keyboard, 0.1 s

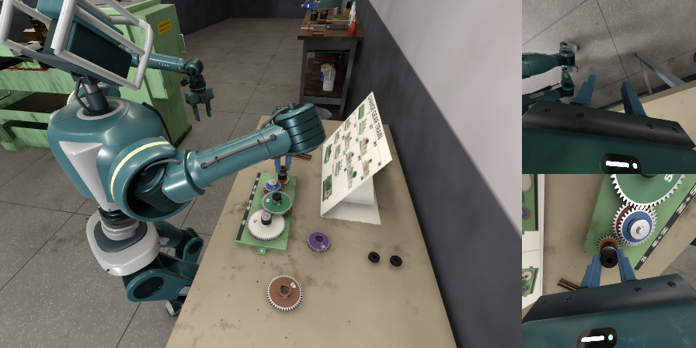R 61 602 716, 0 100 0, -91 0 -41, 28. L -272 555 1032, 0 100 0, 77 0 64, 46. Base. Camera 687, -2 66 75, 100 3 0

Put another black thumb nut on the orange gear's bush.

R> x28
